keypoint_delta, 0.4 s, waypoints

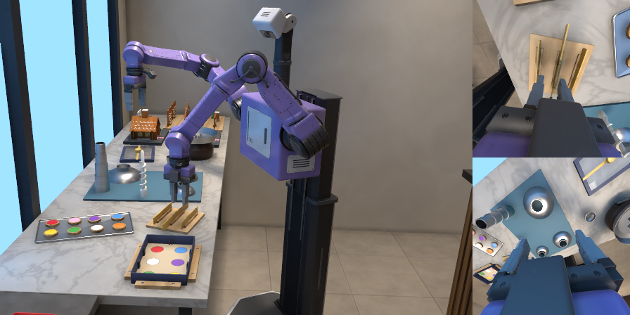R -396 412 1915, 0 100 0, 32 0 95, 94. L -170 638 1485, 0 100 -1, -95 1 32, 30. Base. Camera 723, 1 31 95, 100 -3 0

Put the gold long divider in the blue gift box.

R499501500502500501501499501 L501504507498500501498500503 B500500500
